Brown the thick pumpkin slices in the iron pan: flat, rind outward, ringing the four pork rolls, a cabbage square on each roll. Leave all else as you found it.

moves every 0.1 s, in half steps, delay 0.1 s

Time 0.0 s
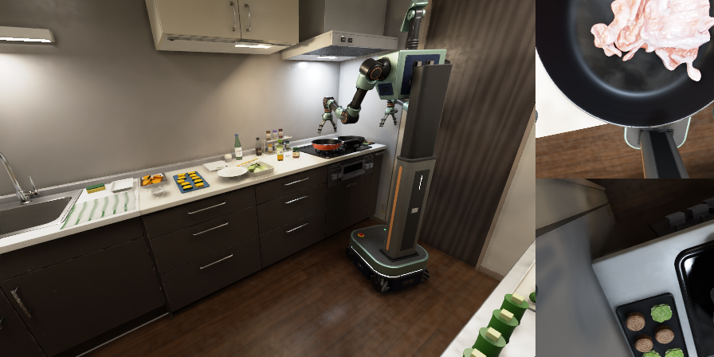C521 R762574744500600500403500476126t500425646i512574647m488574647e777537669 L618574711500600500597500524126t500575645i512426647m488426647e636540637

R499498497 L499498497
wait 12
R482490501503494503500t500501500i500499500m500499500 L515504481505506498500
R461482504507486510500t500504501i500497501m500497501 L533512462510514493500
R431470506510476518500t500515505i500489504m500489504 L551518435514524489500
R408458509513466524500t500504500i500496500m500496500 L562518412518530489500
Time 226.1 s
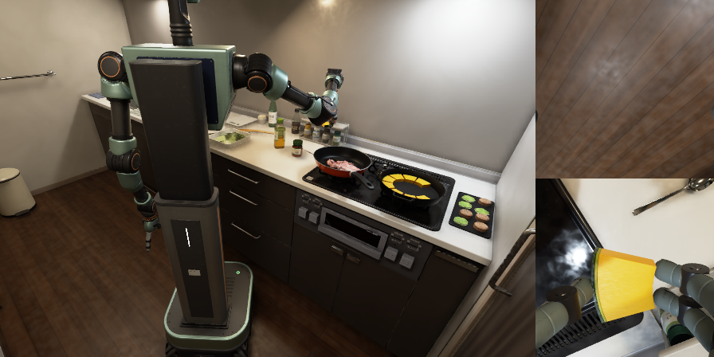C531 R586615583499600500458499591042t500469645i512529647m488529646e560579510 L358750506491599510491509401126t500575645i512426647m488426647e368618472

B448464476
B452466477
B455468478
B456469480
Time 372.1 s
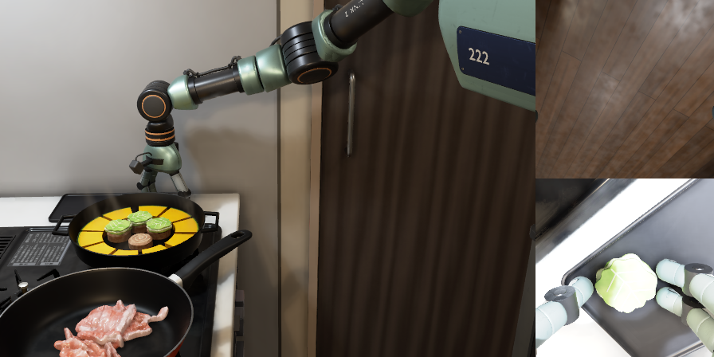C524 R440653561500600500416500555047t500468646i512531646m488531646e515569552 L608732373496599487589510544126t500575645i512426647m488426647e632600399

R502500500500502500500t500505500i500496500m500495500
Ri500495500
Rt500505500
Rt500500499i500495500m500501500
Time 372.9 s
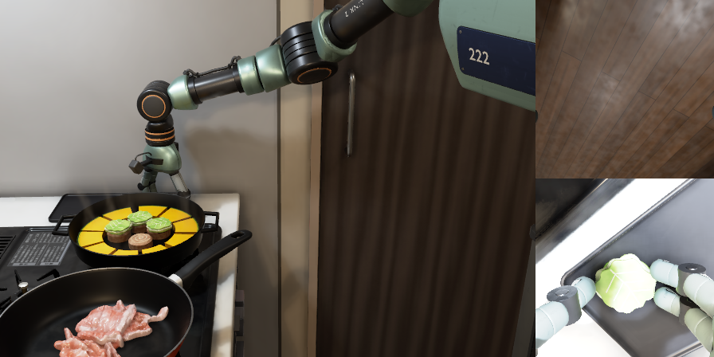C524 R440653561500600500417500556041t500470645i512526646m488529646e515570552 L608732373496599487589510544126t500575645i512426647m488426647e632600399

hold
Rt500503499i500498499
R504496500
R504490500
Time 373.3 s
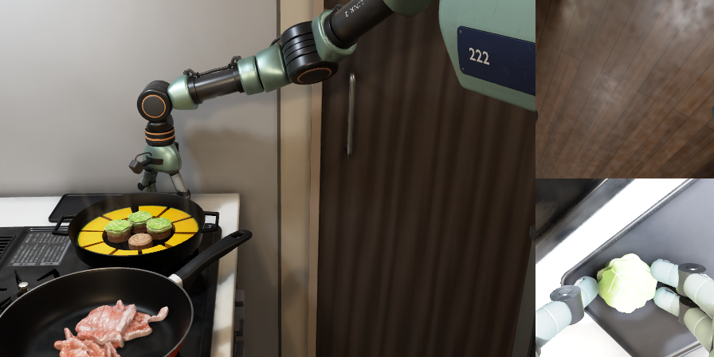C524 R440653561500600500417500556039t500472645i512527647m488529647e515569552 L608732373496599487589510544126t500575645i512426647m488426647e632600399

R502478500
R502464498
R500446498500488500500
R492428499498466500500
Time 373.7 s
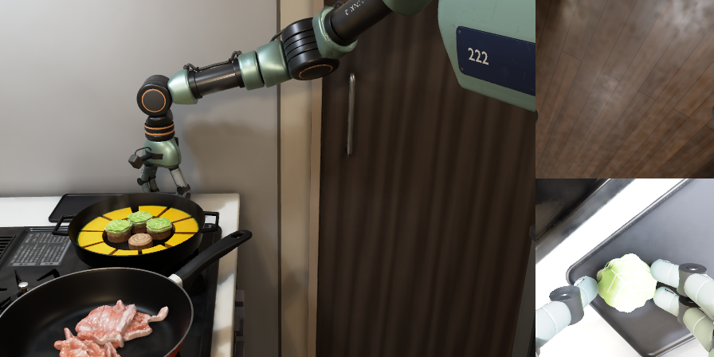C524 R440649561500600500417500556039t500472645i512527646m488529647e516567555 L608732373496599487589510544126t500575645i512426647m488426647e632600399

R489418493498444498500
R489414485498430496500
R492418475498424496500
R497426462498422496500
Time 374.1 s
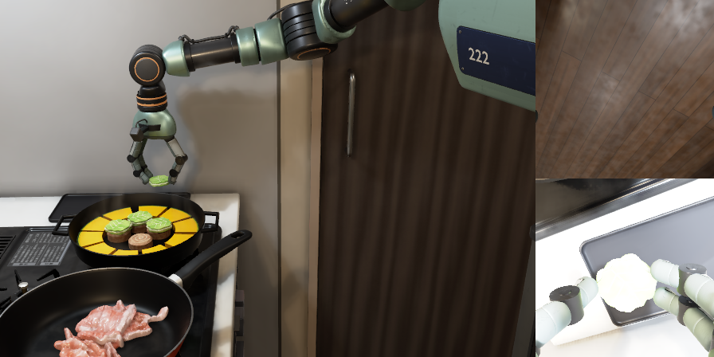C524 R437633559502600499402502520039t500472645i512527646m488529647e515560560 L608732373496599487589510544126t500575645i512426647m488426647e632600399

R500444450500422498500
R501462438498420500500
R502480426498422500500
R499492420498422502500
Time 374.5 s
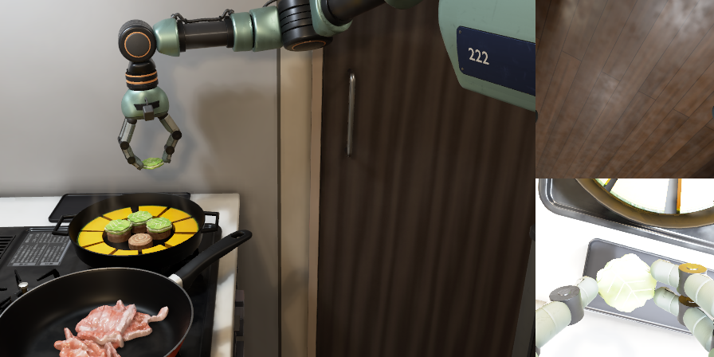C524 R437621549503600500408503461039t500472645i512527646m488529647e513557560 L608732373496599487589510544126t500575645i512426647m488426647e632600399

R497498416496422504500
R495500412496420502500
R494500408498422502500
R492500404498422502500
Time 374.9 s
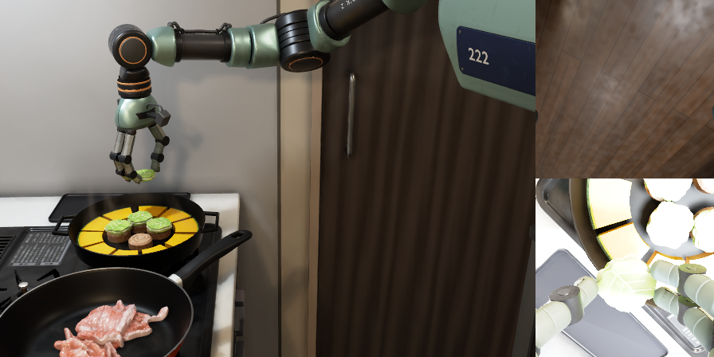C524 R436620531502600499446501416039t500472645i512527646m488529647e511566552 L608732373496599487589510544126t500575645i512426647m488426647e632600399

R492498404500422502500
R494496404500424502500
R495500416500438502500
R497506444500464502500
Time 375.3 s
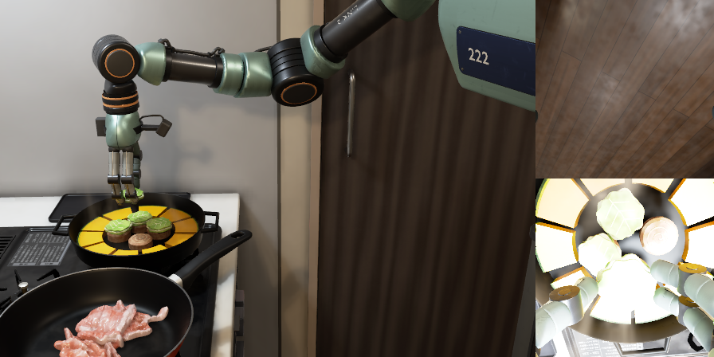C524 R433620509501600500502500400039t500472645i512527646m488529647e507576535 L608732373496599487589509544126t500575645i512426647m488426647e632600399

R501508468500482500500
R503504490
R502500500
hold
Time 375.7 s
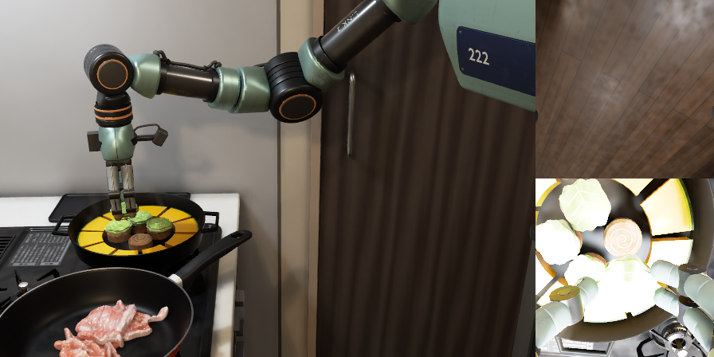C524 R433622501501600500520500402039t500472645i512527646m488529647e506579527 L608732373496599487589510544126t500575645i512426647m488426647e632600399

hold
hold
hold
hold
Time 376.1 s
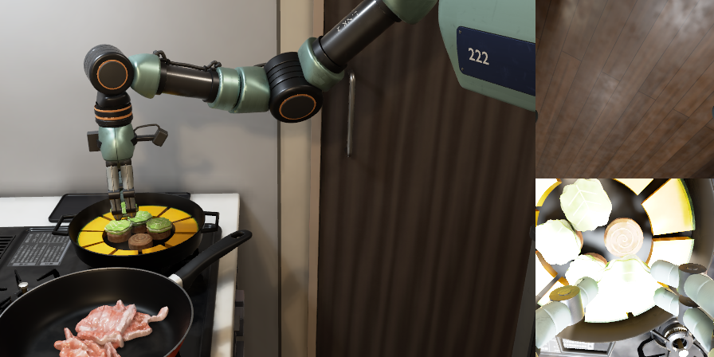C524 R433622501501600500520500402039t500472645i512527646m488529647e506579527 L608732373496599487589510544126t500575645i512426647m488426647e632600399

R502498502
hold
hold
hold
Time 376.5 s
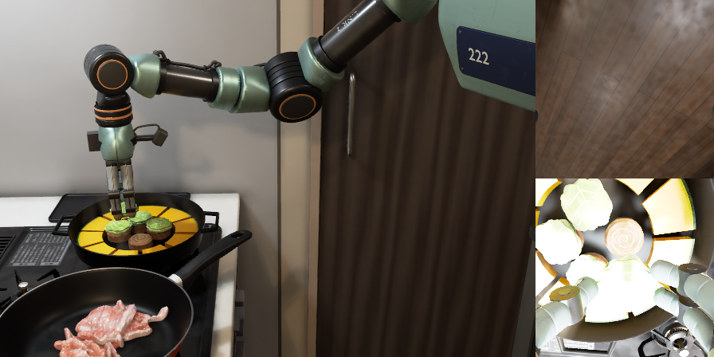C524 R433622501501600500519500402039t500472645i512527646m488529647e506579527 L608732373496599487589510544126t500575645i512426647m488426647e632600399

hold
hold
R512514501
R522528502500500502500
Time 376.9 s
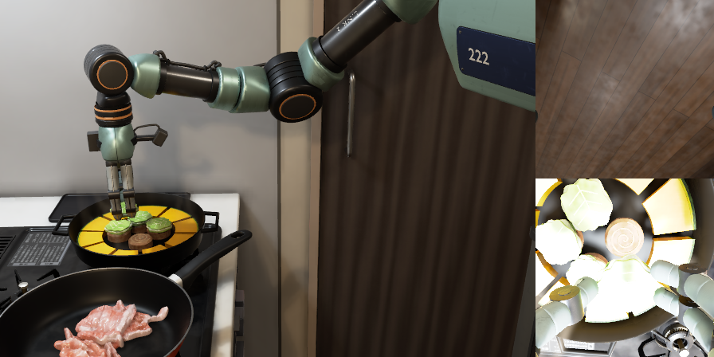C524 R433622501501600500519500402039t500472645i512527646m488529647e506579527 L608732373496599487589510544126t500575645i512426647m488426647e632600399

R528536504
R524536504
R516536503
R506534500
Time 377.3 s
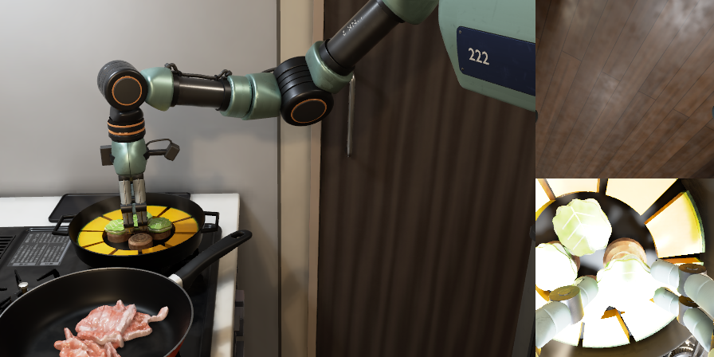C524 R437630502500600500519500402039t500472645i512527646m488529647e511582530 L608732373496599487589510544126t500575645i512426647m488426647e632600399

R502522500
R502512500t500502500m500497499
Rt500501500i500499500m500499500
Rt500499500i500501500m500501500
